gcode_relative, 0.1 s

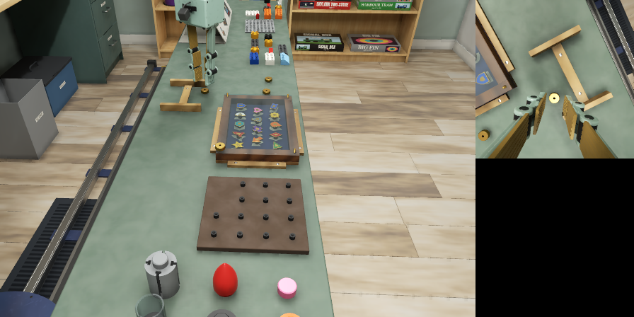R 859 11 63, 0 -1 -100, -12 99 -1, 36. Base. Camera 124 -867 589, 57 57 -60, 70 -71 0

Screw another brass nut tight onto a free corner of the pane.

G91 G1 X0.2 Y-0.6 Z-7.1
